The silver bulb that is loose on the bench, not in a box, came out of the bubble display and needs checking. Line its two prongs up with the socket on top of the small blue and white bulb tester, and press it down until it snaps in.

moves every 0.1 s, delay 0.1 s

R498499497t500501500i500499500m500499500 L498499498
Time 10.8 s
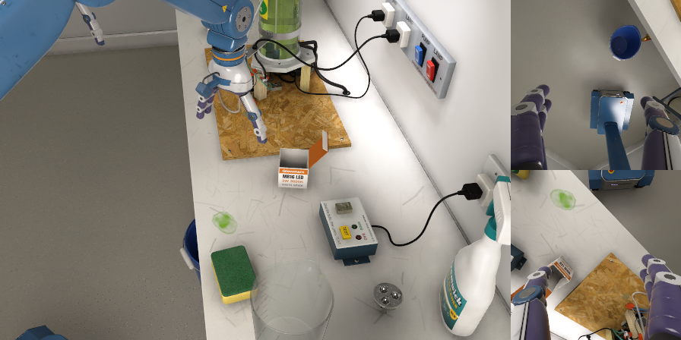C543 R489652452500600500419500558126t500425646i512574647m488574647e446547393 L398635518500600500581500442126t500575645i512426647m488426647e352538455

R505497492500503500500t500512500i500488500m500488500
R514495481500507500500
R523494467501511499500t500510499i500490499m500490499
R530493458501514499500t500507499i500490499m500490499
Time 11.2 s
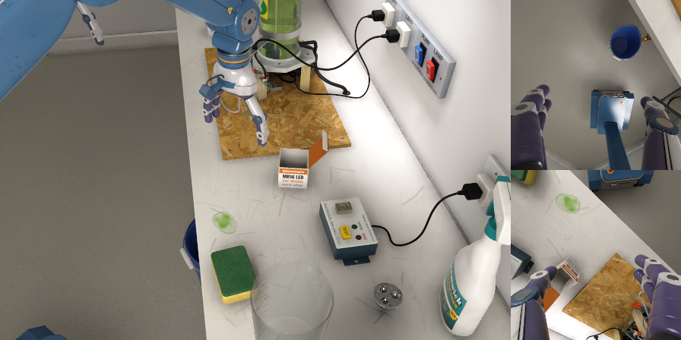C543 R492651448500600500423500563109t500436646i512562647m488562647e448546391 L398635518500600499582499442126t500575645i512426647m488426647e352539455

R533493453501516499500t500506500i500489500m500489500 L499498496
R535493452500517499500t500506500i500488500m500488500
R535494452500516499500t500506500i500488500m500488500
R536496451499517499500t500507500i500489500m500489500
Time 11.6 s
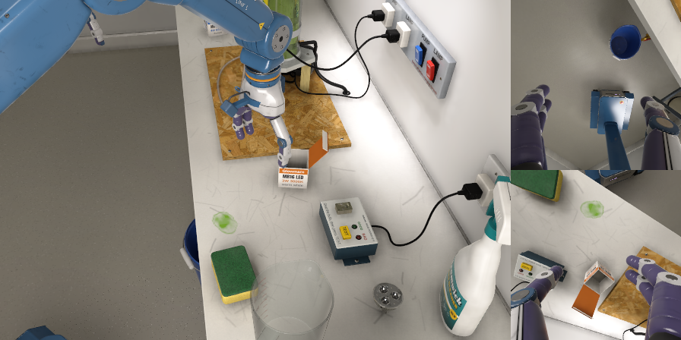C543 R506648430500600502438499579089t500444646i512550647m488550647e458541378 L398635518500600500581500442126t500575645i512426647m488426647e352539455

R535497450499517499500t500508500i500495500m500495500
R535498450499517499500t500509500i500496500m500496500
R535499449500517499500t500509500
R535500449500517499500t500501500i500496500m500496500
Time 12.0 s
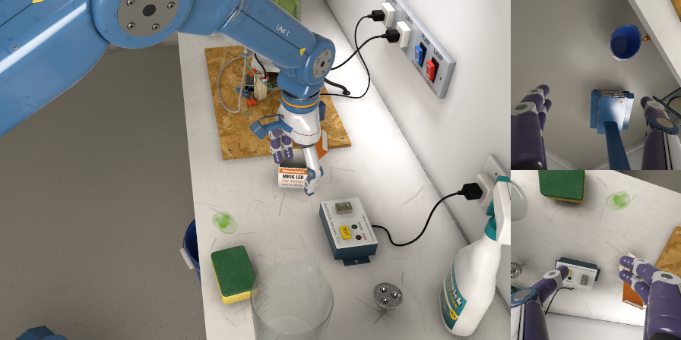C543 R521648412501600502458498591071t500453646i512542647m488542647e468542362 L398635518500600499582499442126t500575645i512426647m488426647e352539455

R534502450499517499500t500510499i500488499m500488499
R534503450499517499500t500503500i500498500m500498500
R534505449499517499500t500514498i500493499m500493499
R533507449500517499500t500499500i500506500m500506500
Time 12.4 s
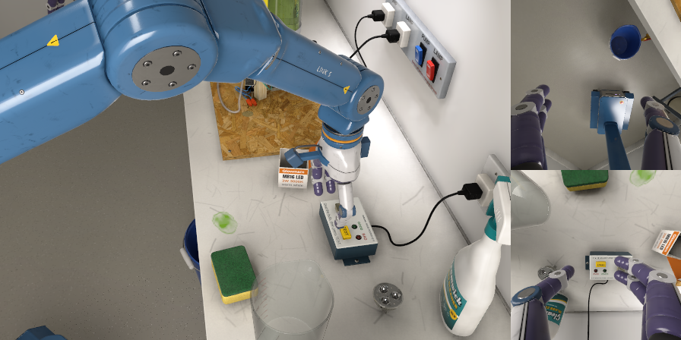C543 R535650393501600503480497598057t500460645i512535646m488535646e475547348 L398635518500600499582499442126t500575645i512426647m488426647e352539455

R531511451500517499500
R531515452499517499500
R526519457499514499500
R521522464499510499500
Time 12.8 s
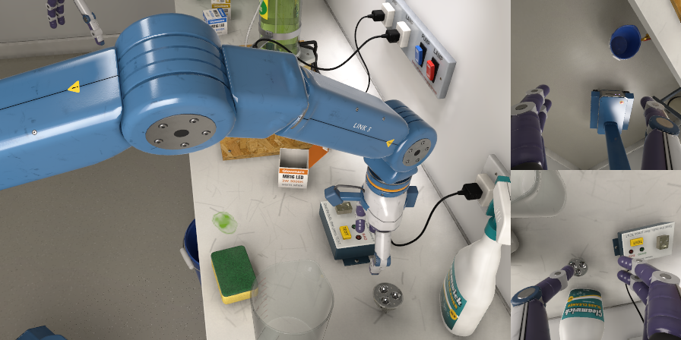C543 R551657374502600503505496600063t500460645i512540646m488540646e481559340 L398635518500600500582500442126t500575645i512426647m488426647e352539455

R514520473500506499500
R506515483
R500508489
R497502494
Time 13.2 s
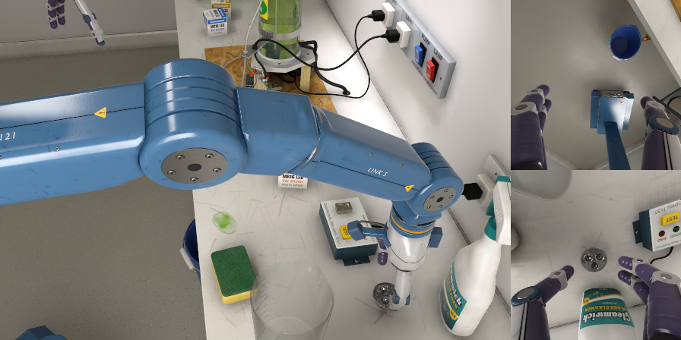C543 R556665367502600504510496599063t500459645i512540646m488540646e483567341 L398635518500600500582500442126t500575645i512426647m488426647e352539455

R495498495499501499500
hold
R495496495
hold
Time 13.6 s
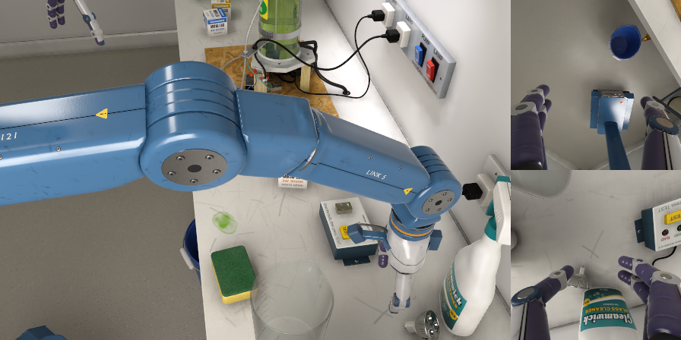C543 R556665367503600503510496599063t500459645i512540646m488540646e483569341 L398635518500600500582500442126t500575645i512426647m488426647e352539455

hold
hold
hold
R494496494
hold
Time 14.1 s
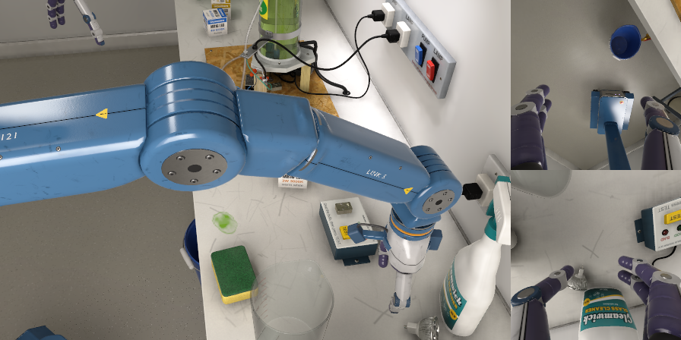C543 R556665367503600503510496599063t500459645i512540646m488540646e483569341 L398635518500600500582500442126t500575645i512426647m488426647e352539455

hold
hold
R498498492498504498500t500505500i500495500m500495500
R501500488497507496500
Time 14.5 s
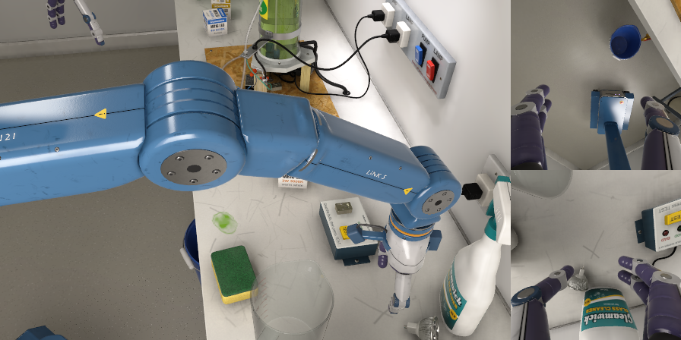C543 R556665367503600503510497599063t500460645i512540646m488540646e483568341 L398635518500600500582500442126t500575645i512426647m488426647e352539455

R503504484496511493500t500505500
R505507482496513492500t500505500i500495500m500495500
R505510483496514491500t500505500i500495500m500495500
R505512485496514490500t500503500
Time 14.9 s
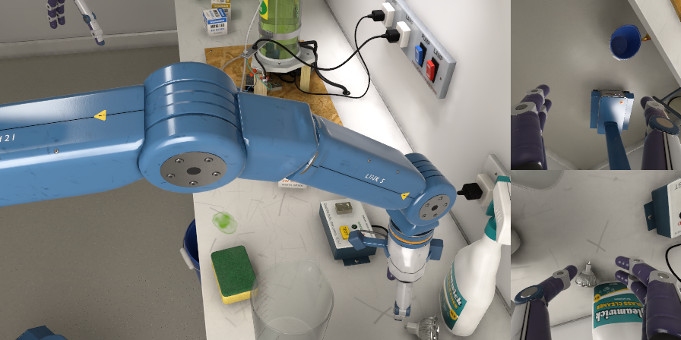C543 R559668363511599498523499597053t500465645i512535646m488535646e483568340 L398635518500600500582500442126t500575645i512426647m488426647e352539455

R503515487496514490500t500506499i500496500m500496500
R502516489496513491500t500501500i500500501m500500501 L498499498
R502517490497508494500t500506499i500496500m500496500
R501516492t500498500i500499500m500499500
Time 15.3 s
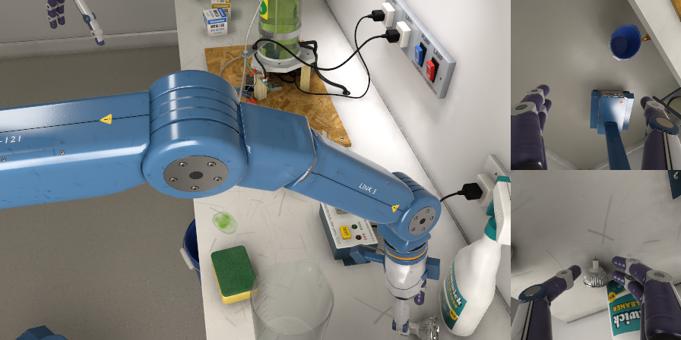C543 R563675359522597490541500591043t500470645i512531646m488531646e483572342 L398635518500600500582500442126t500575645i512426647m488426647e352539455

R499512494500501499500t500498501i500499500m500499500
R497506495i500501500m500501500
R496501495
R495497495
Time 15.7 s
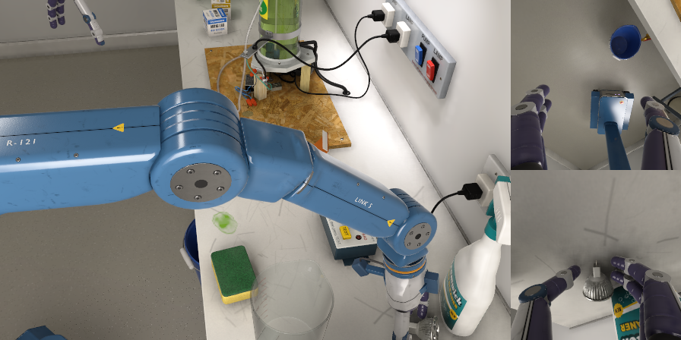C543 R565682358524597489543500590043t500469646i512530647m488530647e483579345 L398635518500600500582500442126t500575645i512426647m488426647e352539455

hold
Ri500501500
hold
hold
R495495496t500506500i500496501m500495500
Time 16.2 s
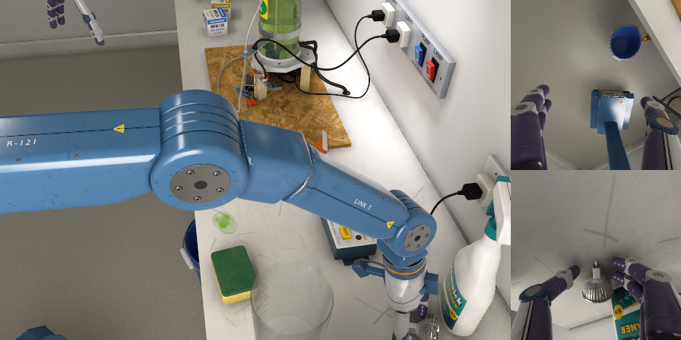C543 R565682358524597489543500590044t500469646i512530646m488530647e483579345 L398635518500600500582500442126t500575645i512426647m488426647e352539455

R496495496i500496500
R496495496t500506500i500495500m500495500
Rt500506500i500495500m500495500
Rt500506500i500495500m500495500
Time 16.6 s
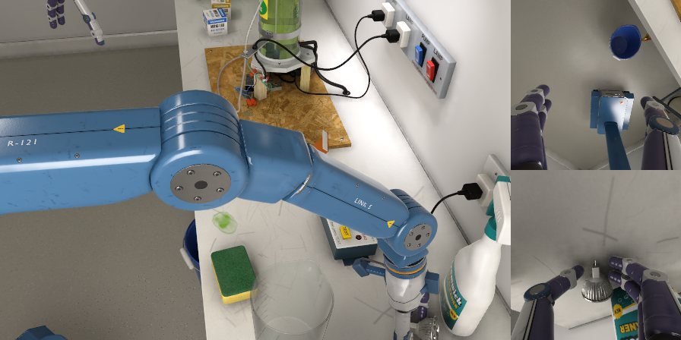C543 R565682358524597489543500590033t500475646i512526647m488525647e483579345 L398635518500600500582500442126t500575645i512426647m488426647e352539455

Rt500506500i500495500m500495500
Rt500506500i500495500m500495500
Rt500506500i500495500m500495500
Rt500506500i500495500m500495500
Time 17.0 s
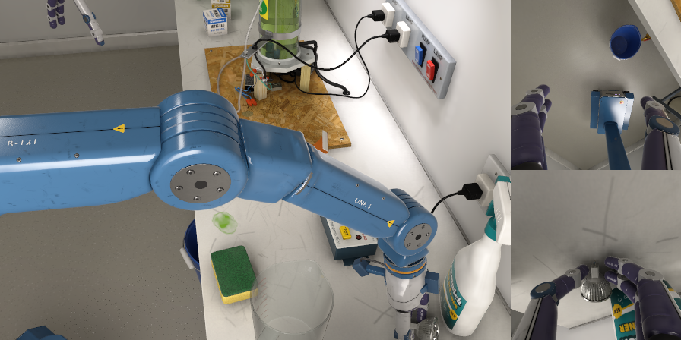C543 R565682358524597489543500590020t500482646i512520647m488519647e483579345 L398635518500600500582500442126t500575645i512426647m488426647e352539455

Rt500506500i500495500m500495500
Rt500506500i500495500m500495500
Rt500506500i500495500m500495500
Rt500506500i500495500m500495500
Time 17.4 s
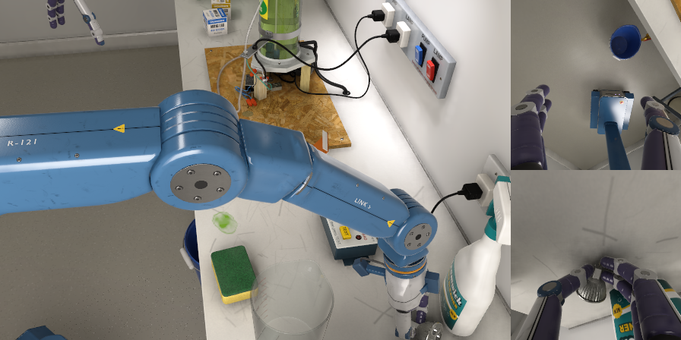C543 R565682358524597489543500590007t500490646i512514647m488514647e483579345 L398635518500600500582500442126t500575645i512426647m488426647e352539455

Rt500502499i500499500m500499500
Rt500505497i500497498m500496498
Rt500508496i500495498m500493497
Rt500510495i500493497m500492496
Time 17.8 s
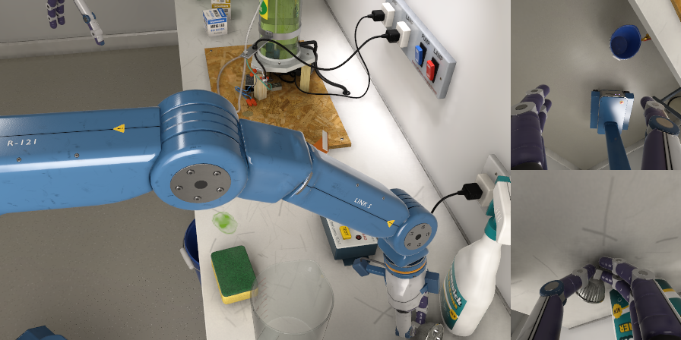C543 R565682358524597489543500590004t500492646i512512646m488513647e483579345 L398635518500600500582500442126t500575645i512426647m488426647e352539455

Ri500495498
Rt500507497i500498500m500492497
R495494496i500502502m500490497
R494489496
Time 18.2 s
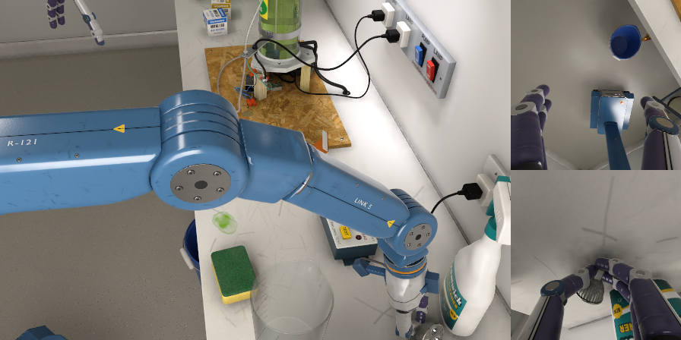C543 R565682358524597489543500590000t500494645i512507645m488514647e483579345 L398635518500600500582500442126t500575645i512426647m488426647e352539455

R492482497
R486470502500502500500
R479461508500505500500
R474460513500511501500
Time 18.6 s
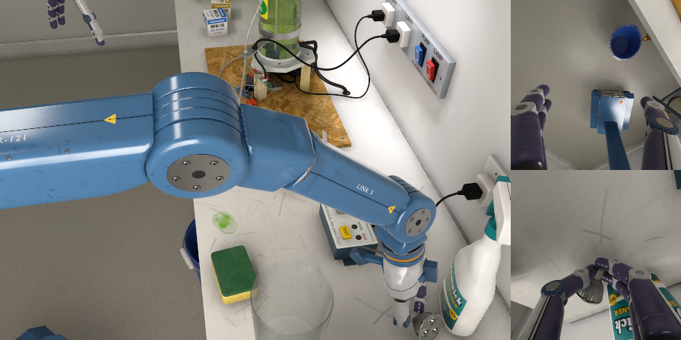C543 R562674361524597490544499590000t500494645i512507645m488513647e483572343 L398635518500600500582500442126t500575645i512426647m488426647e352539455

R471467516501517502500t500507497i500501500m500488495
R469476519501519502500t500508496
R467481522501520502500i500500499m500487495
R467485524501520502500t500507497i500502501m500489496
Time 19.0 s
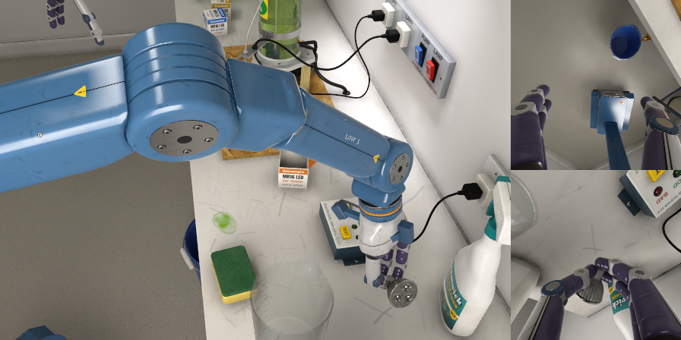C543 R550662371519597487565498576000t500494645i512507645m488513647e480557341 L398635518500600500582500442126t500575645i512426647m488426647e352539455

R467488525501520502500t500508497i500501501m500488495
R467491526501520502500t500508496m500487495
R467493527501520501500
R468495527500519501500i500501500
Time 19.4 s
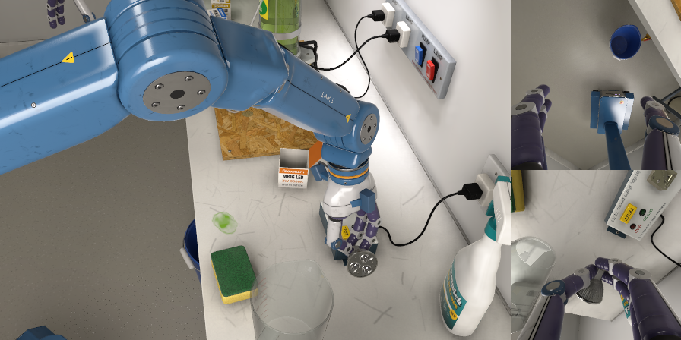C543 R539659382513598484581498558000t500494645i512507645m488513647e478552347 L398635518500600500582500442126t500575645i512426647m488426647e352539455

R469496528500519501500
R470498528500519501500
R470499529500520501500
R470500529500520501500
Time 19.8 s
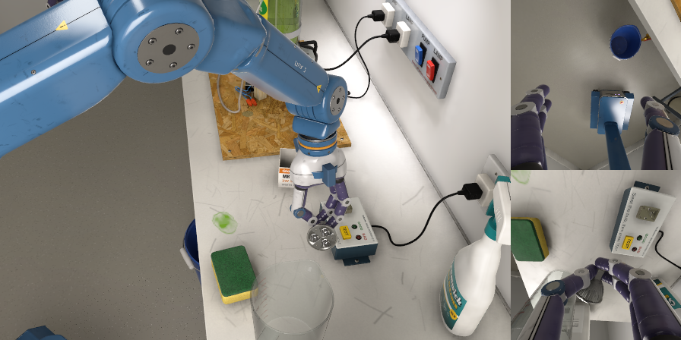C543 R527659395508598481594499534000t500494645i512507645m488513647e473549359 L398635518500600500582500442126t500575645i512426647m488426647e352539455

R470502529500519501500
R470503530500519500500
R471505530499519500500
R472506531499519500500m500486494
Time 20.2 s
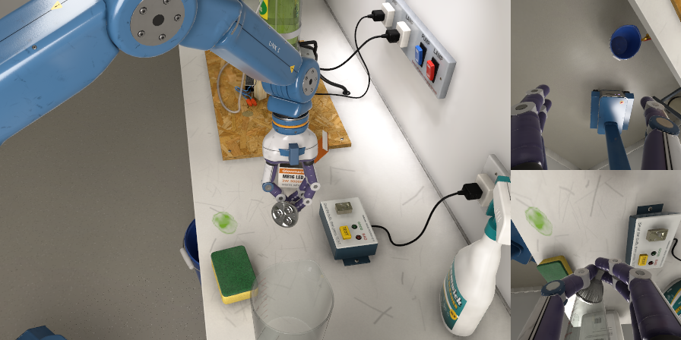C543 R515660408502598479600500508000t500494645i512507645m488513647e467549371 L398635518500600500582500442126t500575645i512426647m488426647e352539455

R473509531499519500500
R474512531499519500500
R476514528498519500500
R478517523498517501500
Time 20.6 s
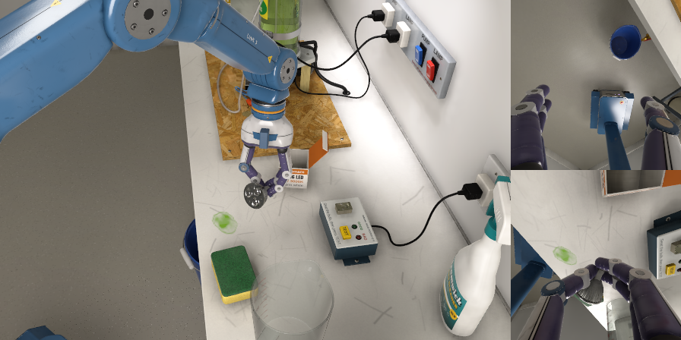C543 R503666424495597477597499478000t500494645i512507645m488513647e460558386 L398635518500600500582500442126t500575645i512426647m488426647e352539455

R480520516497514501500t500506497i500503501m500488495
R485519509498509501500t500507496i500502501m500487494
R490514503499505500500t500505498i500504502m500489495
R493508497
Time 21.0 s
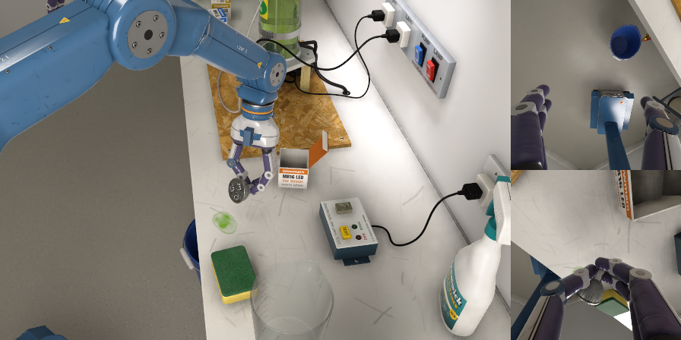C543 R498673431491596475593499464000t500494645i512507645m488513646e457568392 L398635518500600500581500442126t500575645i512426647m488426647e352539455

hold
hold
R494501492
R494501492
